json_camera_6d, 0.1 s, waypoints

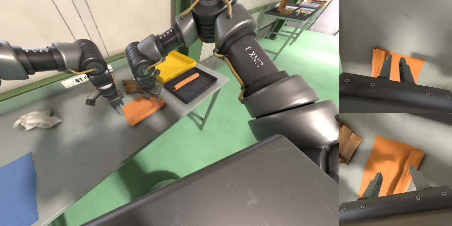R -103 -87 635, -4 27 96, 96 26 -3, 64. L -251 -5 580, 6 67 74, -66 -53 53, 19. Base. Head -22 52. Camera 523, 0 -62 -79
{"right": {"position": [-0.103, -0.087, 0.635], "rotation": [0.261, -0.927, 0.269, 0.965, 0.262, -0.033], "gripper": 0.064}, "left": {"position": [-0.251, -0.005, 0.580], "rotation": [-0.748, 0.522, -0.410, -0.661, -0.529, 0.532], "gripper": 0.019}, "base": [0.000, 0.000, 0.000], "head": [-0.380, 0.904]}

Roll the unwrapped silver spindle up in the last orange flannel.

{"right": {"position": [-0.105, -0.080, 0.626], "rotation": [0.144, -0.970, 0.195, 0.985, 0.160, 0.066], "gripper": 0.071}, "left": {"position": [-0.262, 0.000, 0.572], "rotation": [-0.749, 0.522, -0.408, -0.657, -0.506, 0.558], "gripper": 0.022}, "base": [0.000, 0.000, -0.001], "head": [-0.380, 0.904]}
